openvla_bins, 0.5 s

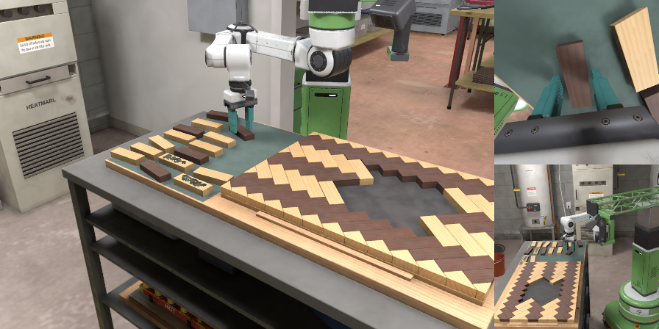R -19 -121 1493, 2 89 45, -86 24 -44, 46. Base. Camera 618, -2 -89 -45

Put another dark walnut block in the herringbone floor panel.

128 129 128 128 128 128 69 128 128 128
